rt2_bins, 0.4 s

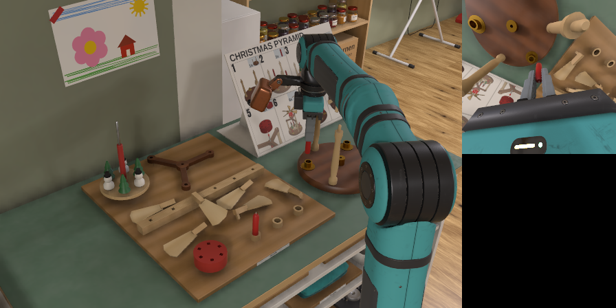R 436 -500 134, 0 1 -100, -43 90 1, 12. Camera -6 620 848, 43 -72 -55, -86 -52 0

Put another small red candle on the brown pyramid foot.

0 129 123 110 128 128 129 254
